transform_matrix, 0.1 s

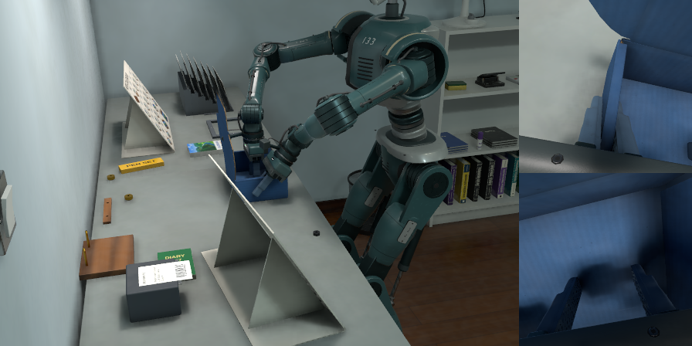R 450 -48 15, 0 0 -100, 0 -100 0, 60. L 474 108 35, 66 1 -75, 0 -100 -1, 10. Base. Camera 750 1673 786, -17 -90 -40, -98 20 -4
right matrix: 1.000 0.002 0.005 0.450 0.002 -1.000 0.004 -0.048 0.005 -0.004 -1.000 0.015; gripper: 0.060
left matrix: 0.748 -0.002 0.664 0.474 -0.010 -1.000 0.008 0.108 0.664 -0.012 -0.748 0.035; gripper: 0.010
base: 0.000 0.000 0.000

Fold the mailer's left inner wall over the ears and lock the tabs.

right matrix: 1.000 0.005 -0.004 0.449 0.006 -1.000 0.020 -0.049 -0.004 -0.020 -1.000 0.003
left matrix: 0.735 0.008 0.678 0.474 -0.017 -0.999 0.030 0.111 0.678 -0.033 -0.734 0.015; gripper: 0.008
